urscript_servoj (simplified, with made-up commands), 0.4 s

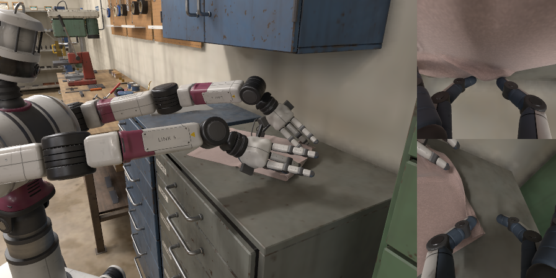R joints 110 -11 73 31 -95 -32 90, 857 125 1133, 81 36 -46, 57 -66 48, 32, tips 0 -26 145, 23 102 129, 0 24 147, -23 102 129. L joints 111 25 83 35 77 56 124, 881 371 1129, 71 17 -68, -29 95 -7, 33, tips 0 26 145, 23 -102 129, 0 -25 146, -23 -102 129. Torso joints 185. Camera 875 -611 1489, -29 89 -36, 95 31 0
right: servoj([1.9194, -0.1973, 1.2716, 0.5444, -1.6664, -0.5598, 1.5621])
right: rq_move(189)
right: set_thumb([0.000, -0.026, 0.145])
right: set_index([0.023, 0.102, 0.129])
right: set_middle([0.000, 0.024, 0.147])
right: set_ring([-0.023, 0.102, 0.129])
left: servoj([1.9340, 0.4307, 1.4537, 0.6091, 1.3479, 0.9824, 2.1594])
left: rq_move(189)
left: set_thumb([0.000, 0.026, 0.145])
left: set_index([0.023, -0.102, 0.129])
left: set_middle([0.000, -0.025, 0.146])
left: set_ring([-0.023, -0.102, 0.129])
set_torso([0.185])

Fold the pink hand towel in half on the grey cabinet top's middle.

right: servoj([1.9130, -0.1594, 1.2162, 0.5883, -1.7517, -0.4339, 1.7033])
right: rq_move(190)
right: set_index([0.023, 0.103, 0.129])
right: set_ring([-0.023, 0.103, 0.129])
left: servoj([1.9160, 0.3951, 1.4701, 0.5245, 1.3570, 0.9076, 2.0977])
left: rq_move(190)
left: set_index([0.023, -0.103, 0.129])
left: set_middle([0.000, -0.024, 0.146])
